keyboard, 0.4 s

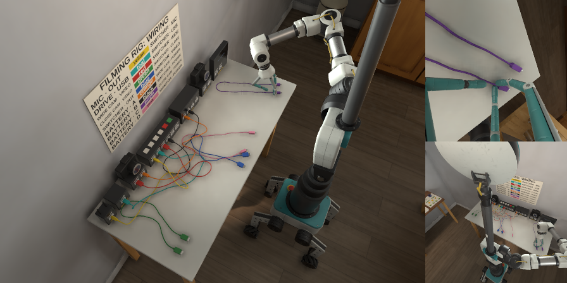R 341 1355 1176, 37 93 -3, 93 -37 -6, 17, tips 0 -29 167, 5 2 198, -10 2 199. Base. Camera 1367, 0 85 53, 100 0 0

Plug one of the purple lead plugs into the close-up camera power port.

> z13 index -1 -1 0 middle -4 1 1
